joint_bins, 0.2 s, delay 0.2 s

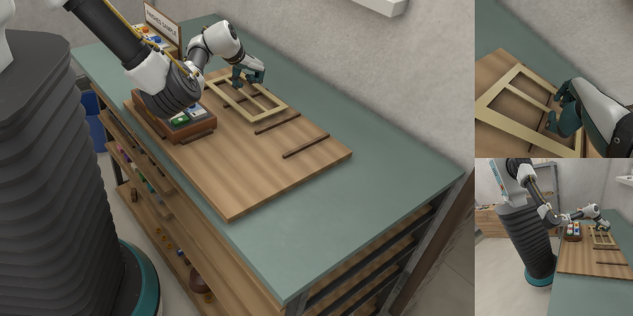R joints -6 38 90 6 -62 60, 394 -532 68, 0 0 -100, 64 -77 0, 12, tips 17 28 106, 18 66 108, 6 44 74, -10 40 66, -21 39 59. Torso joints 438. Base. Camera -679 -559 743, 74 3 -67, 7 -100 4

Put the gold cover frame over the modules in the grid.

129 126 126 127 130 127 31 128 128 128 128 128 128 128 127 128 128 128 128 128 128 128 128 128 128 128
